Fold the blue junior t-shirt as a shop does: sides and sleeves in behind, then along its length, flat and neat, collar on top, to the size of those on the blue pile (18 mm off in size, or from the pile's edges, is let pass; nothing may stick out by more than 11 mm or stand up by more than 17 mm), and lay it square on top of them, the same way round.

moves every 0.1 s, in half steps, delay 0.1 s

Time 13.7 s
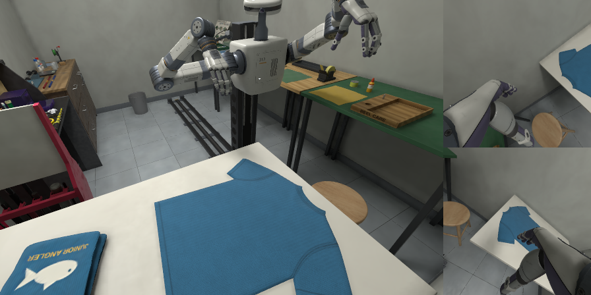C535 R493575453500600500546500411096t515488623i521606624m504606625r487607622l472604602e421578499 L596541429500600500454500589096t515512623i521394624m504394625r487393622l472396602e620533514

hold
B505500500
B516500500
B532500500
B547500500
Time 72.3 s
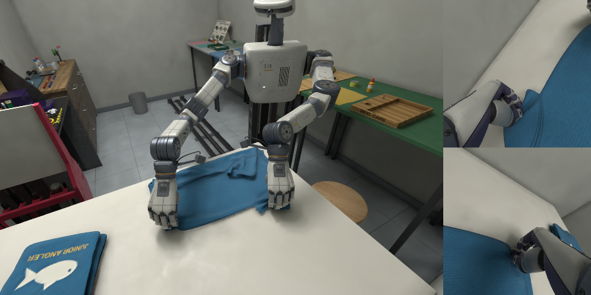C535 R454638345500600497497497400000t515546622i521554625m504554624r487551622l472553609e462599451 L531638360500600498505502600000t516457623i521443625m504445624r488448622l472446609e591585444

R497486504i500496499m500498500 L497474506
R499486503r500499500 L496472509r500501500
R497486504 L494470510
R497488504t501505498r500499500 L493468513
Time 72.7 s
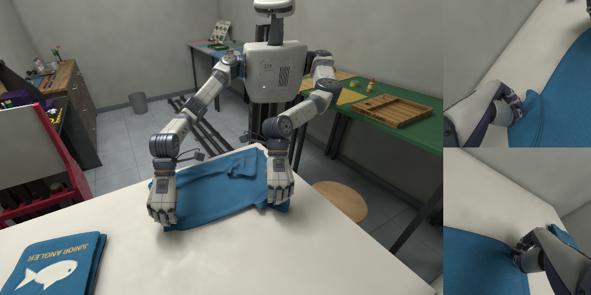C535 R454636345499600497497497400000t515545622i521554625m504553625r487550622l472552609e461599451 L530633361500600498505502600000t515457623i521444625m504445624r488448622l472446609e593583444

R497488506i499495498l501499500 L494470515
R497490506 L493474516
L494484510
L496492505
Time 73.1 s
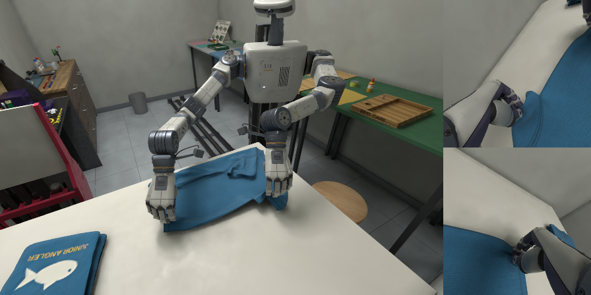C535 R453634346499600497497497400000t514545622i521554625m504553625r487549622l473551609e460599452 L528628364500600497505503600000t515457623i521444625m504445624r488449622l472446609e595580443

R500500500
hold
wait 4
R499498503497496499500 L498494505500496500500
R499496503497494499500 L497488511498492501500
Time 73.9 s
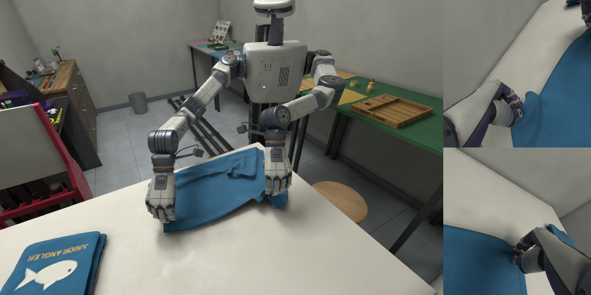C535 R453633346500600497497497400000t514545622i521554625m504553625r487549622l473551609e459599452 L528627364500600498505502600000t515457623i521444625m504445624r488449622l472446609e595580443

R496494505497492499500 L493482516496490500500
R498492505497490499500 L492480518496488500500
R497492506496488500500 L491480521496486497500
R497492506495488498500 L490480526497484499500
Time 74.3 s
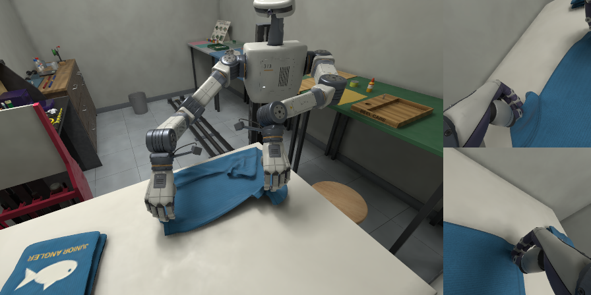C535 R453632347500600496501496400000t514545622i521554625m504553625r487549622l473551609e458599453 L527625367500600496499504600000t515457623i521444625m504445624r488449622l472446609e595578443

R493492508495486498500 L487480530495484498500
R494492510495486498500 L485480531495484498500
R497494511496486500500r500501500l500502500 L484482532495484498500
R496494509496486500500t501499501i500498500m500501500 L482486533496484500500t501495498e488486502
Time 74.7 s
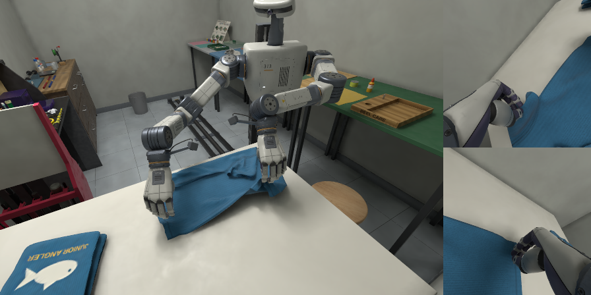C535 R452631348501600492510492401000t514545622i521554625m504553625r487549622l473551609e455600455 L525621372502600493489508599000t515457623i521444625m504445624r488449622l472446609e594576443

R494494510495486498500m500501500 L483488535496484500500
R494494510495488498500i500499500m499500500r500501500 L486490533495484498500
R494498510495488498500t501501500i500498499m500499500 L487494530495486498500
R496498509496488500500i500498499 L486496528495488498500
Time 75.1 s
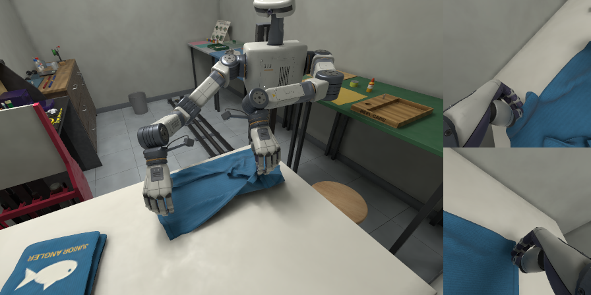C535 R451630350502599489519489402000t514543623i521554626m504554625r487550622l473553609e453601458 L522618378503599489479511597000t515457623i521444625m504445624r488449622l472446609e591574443

R495498507497490499500i500497499 L489496522497490499500
L493498513
hold
hold
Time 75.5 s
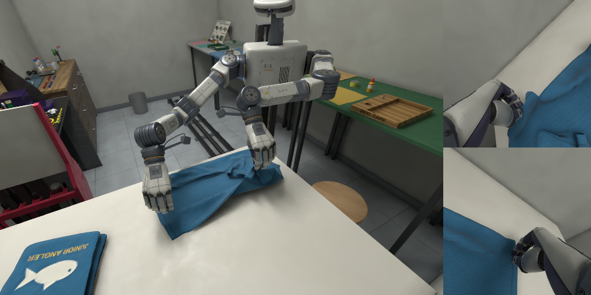C535 R450629351503599487525487404000t514543624i521553625m504553625r487551622l473553609e452602459 L520617382504599487472514595000t515457623i521444625m504445624r488449622l472446609e589574444

hold
R505500497 L504500500 B500500499
R512500493500498500500 L511500499500498500500 B500500496
R523500487500496500500 L519500496500496500500 B500500492
R531500482500494500500 L527500494500494500500 B500500489
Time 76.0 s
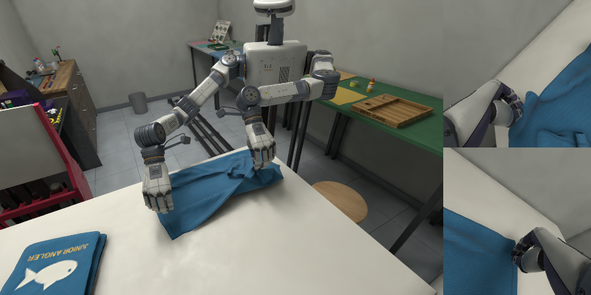C535 R450629351504599487525487404000t514543624i521553625m504553625r487551622l473553609e452602459 L520617382504599487472513595000t515457623i521444625m504445624r488449622l472446609e589574444

R540500478500494500500 L535500492500494500500 B500500486
R550500474500492500500 L543500490500492500500 B500500483
R557500471500492500500 L549500489500492500500 B500500480
R563500465500490500500 L552500487500490500500 B500500478
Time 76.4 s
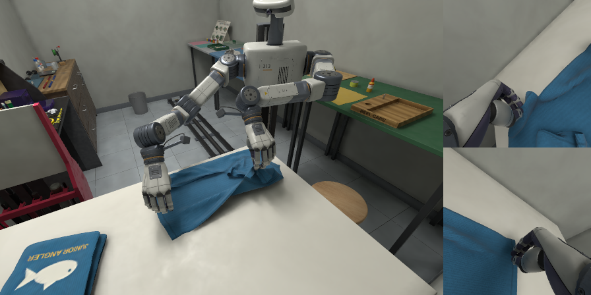C535 R450629352504599487525487404000t514543624i521553625m504553625r487551622l473553609e453601459 L520617382504599487472513595000t515457623i521444625m504445624r488449622l472446609e590574441

R566502463500490500500 L555500488500490500500 B500500477
R566498463500490500500 L555500488500490500500e542496488 B500500477
R567500465500490500500 L555498488500490500500e545494491 B500500477
R564500467500492500500 L553498489500490500500e541494491 B500500478
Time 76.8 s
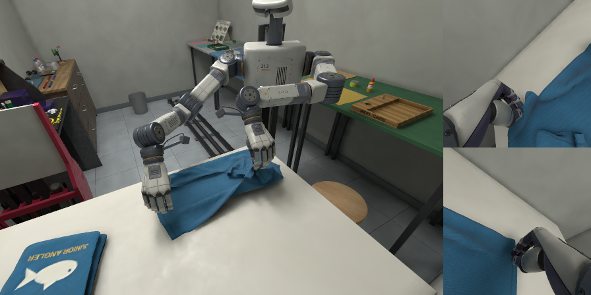C535 R450629352504599487525487404000t514543624i521553625m504553625r487551622l473553609e456597459 L520618382504599487472513595000t515457623i521444625m504445624r488449622l472446609e591575437

R562500468500492500500 L551500490500492500500 B500500479
R556500469500492500500 L547500490500492500500 B500500481
R549498473498492501500 L541500491500492500500 B500500483
R540500478498494501500 L533500493 B500500486
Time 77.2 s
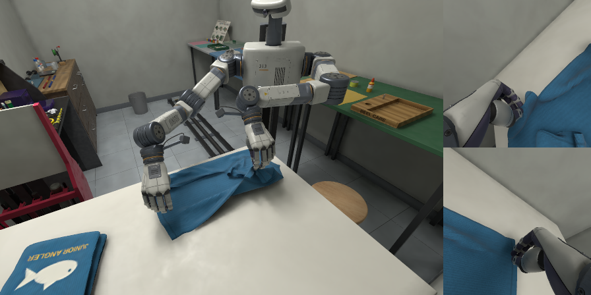C535 R450629352504599487524487404000t514543624i521553625m504553625r487551622l473553609e459593459 L520617382504599487473514595000t515457623i521444625m504445624r488449622l472446609e592574433

R530500483500496500500 L524500494502496499500 B500500489
R519500489 L516500496 B500500494
R510500494500498500500 L508500498500498500500 B500500497
hold
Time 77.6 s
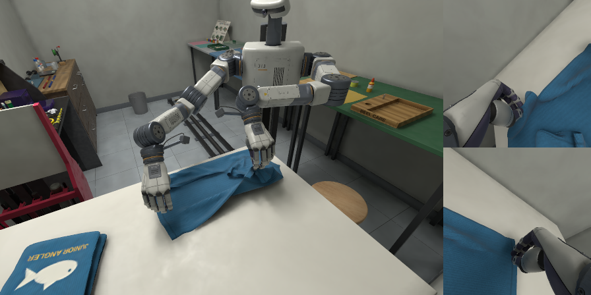C535 R450629352504599487524487404000t514543624i521553625m504553625r487551622l473553609e462590459 L519617382504599487473513595000t515457623i521444625m504445624r488449622l472446609e592574431

L500500500
hold
hold
R499500503500498500500 L497500506500498500500
R497500506499496498500 L494500515500496500500
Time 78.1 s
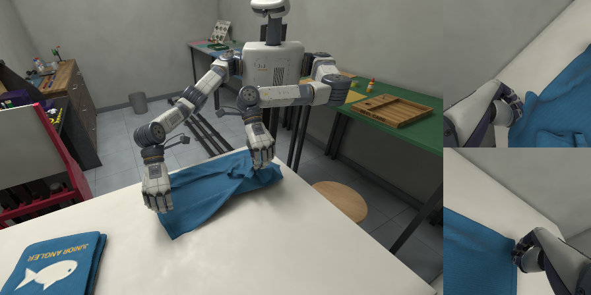C535 R450629352503599487525486404000t514543624i521553625m504553625r487551622l473553609e462590459 L520617382504599487472513595000t515457623i521444625m504445624r488449622l472446609e593575431

R494500510497494499500 L491500521500492500500
R493502513497492499500 L490502524499490498500
R493502513497492499500 L488504527499490498500
R493502513496490497500 L485506531497488499500
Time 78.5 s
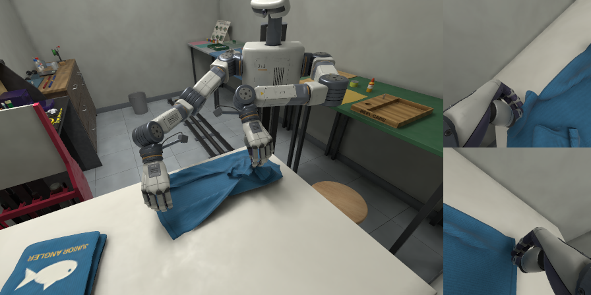C535 R449630353504599486529485405000t514543624i521553625m504553625r487551622l473553609e460592460 L518618386505599487468514594000t515457623i521444625m504445624r488449622l472446609e590575432

R493502516496490497500 L486506533498488501500
R492504518495488498500 L485508536499486498500
R492502518495488498500 L484512537499486498500
R492506518495488498500 L484516537499486498500e471494509
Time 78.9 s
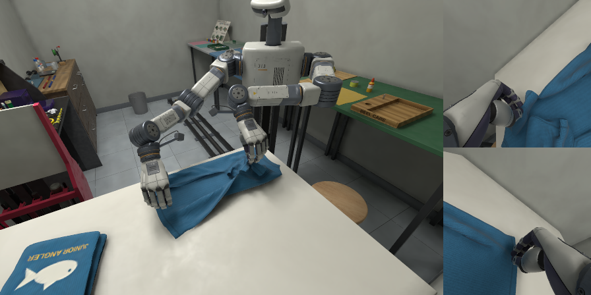C535 R448630356507598483535482408000t514543624i521553625m504553625r487551622l473553609e457595462 L516619392506599486460515591000t515457623i521444625m504445624r488449622l472446609e586576433

R489506517496488497500 L485518536500486500500e471490509
R491508517496488497500 L486518533500486500500e471490509
R493508516496488497500 L486522533500486500500
R493510516496488497500 L487524530499486498500
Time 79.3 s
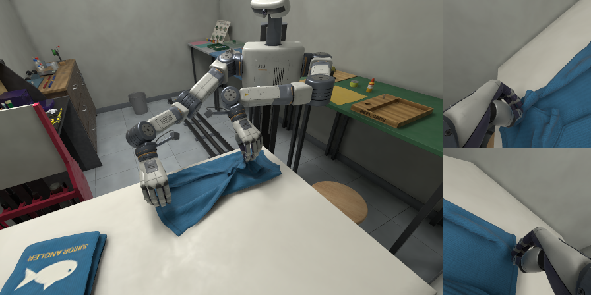C535 R446631359509598481542479412000t514543624i521553625m504553625r487551622l473553609e454598465 L513622399508599486452516586000t515457623i521444625m504445624r488449622l472446609e580575435

R492510514496488497500 L490526526499486498500
R493510513496490497500 L490526524497488499500
R495510512497490499500 L493524520498488501500
R496508509497492499500 L492522518500490500500
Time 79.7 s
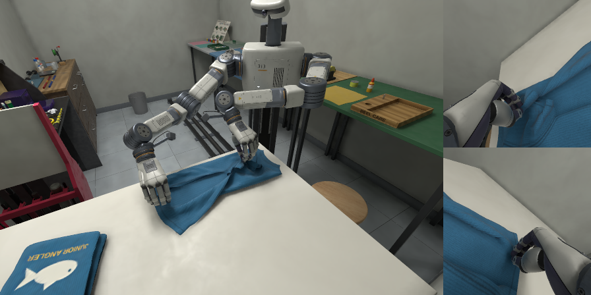C535 R445633362512597479548476415000t514543624i521553625m504553625r487551622l473553609e453599466 L511627404510599486445517582000t515457623i521444625m504445624r488449622l472446609e575578437

R495508507497492499500 L493520513500490500500
R496508505497494499500 L494518510
L497512506499496498500
R501500502
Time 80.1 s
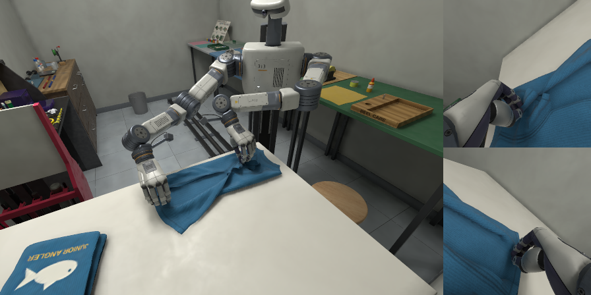C535 R444634363513597478551474418000t514543624i521553625m504553625r487551622l473553609e452600467 L510631406510599486441517579000t515457623i521444625m504445624r488449622l472446609e572581438

hold
hold
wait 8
L498500501501500502500
L497502504502502503500
